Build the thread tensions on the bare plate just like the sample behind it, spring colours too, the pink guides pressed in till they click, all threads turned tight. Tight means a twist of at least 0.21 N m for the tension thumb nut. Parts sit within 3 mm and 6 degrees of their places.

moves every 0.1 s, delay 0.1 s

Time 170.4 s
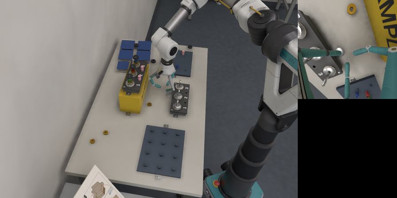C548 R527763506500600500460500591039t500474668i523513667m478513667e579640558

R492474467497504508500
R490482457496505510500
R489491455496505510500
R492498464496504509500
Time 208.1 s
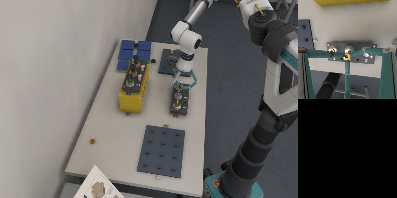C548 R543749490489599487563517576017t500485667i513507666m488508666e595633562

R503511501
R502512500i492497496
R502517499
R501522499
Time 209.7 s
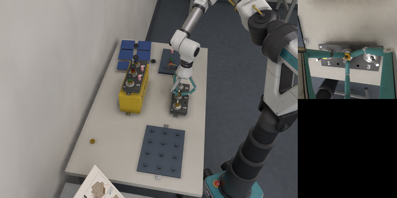C548 R543761490489598486563517576020t500485666i515509667m486509667e589636561

Rt500495501i502501500m498502500
Rt500495501m498501500
Rt500498500
R501499499i501501500m499500500
R500490499t500500501
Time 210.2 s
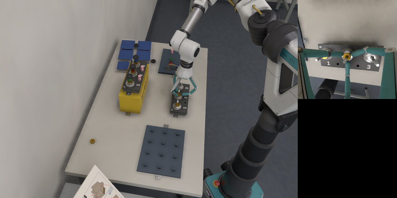C548 R543761490489599487563517576027t500479667i517510667m483510667e588636561

R499475498m499500501
R491462493500502500500i501500501e517495504
R478456484500504500500
R464459474501506499500
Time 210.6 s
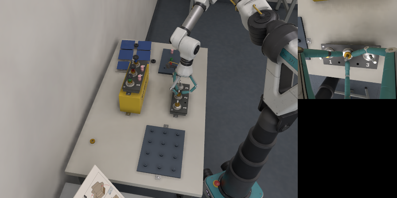C548 R542754490489599487564517575029t500479668i518510667m482510668e592635562

R451466466501508498500
R444472461501509498500
R441475459501509498500
R440476459501510499500
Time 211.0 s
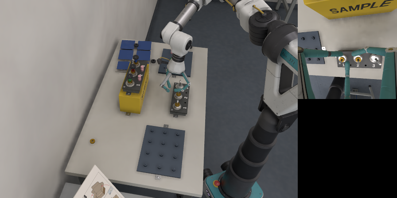C548 R527743480490599488570515569029t500479668i518510668m482510668e576641557

R440477459501510499500
R440477459501510499500
R440478459501510499500e445510463
R440483459501510499500e447507460
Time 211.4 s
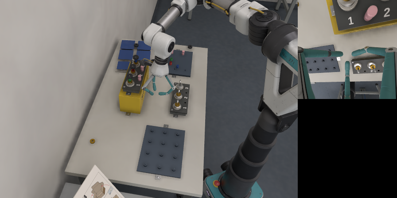C548 R505736466491599491579513561029t500479668i518510668m482510668e557646547

R440491459501510499500
R441503459501510499500
R442514460501510499500
R443523461501510500500
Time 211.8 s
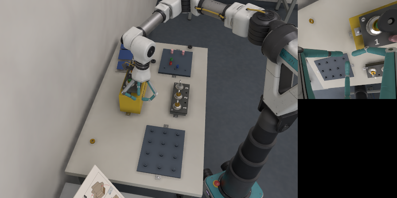C548 R485735453492599493585510552029t500479668i518510668m482510668e540649531

R443528461501509500500
R444529462501509500500
R444529462501509500500
R444529462502510500500
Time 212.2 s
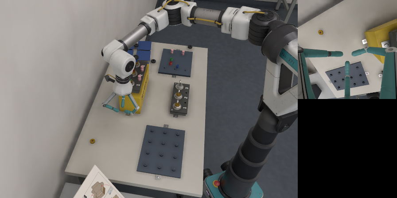C548 R466744442494600495590508543029t500479668i518510668m482510668e528655512

R444530462502510501500
R444530462502509501500
R446529464501509501500
R453529468501508501500
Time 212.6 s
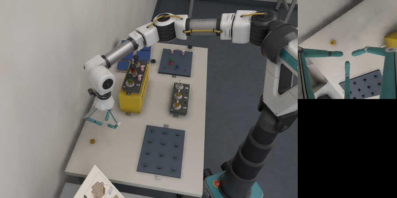C548 R448754430495600497594506533029t500479668i518510668m482510668e520661487

R466530477
R480529486501504502500
R491520494
hold
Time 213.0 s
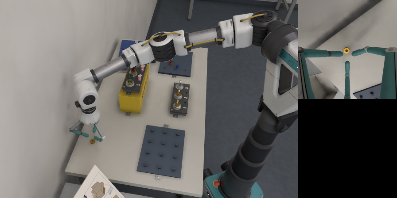C548 R439763424495600498596506528029t500479668i518510668m482510668e519666467

R500502500
hold
hold
hold
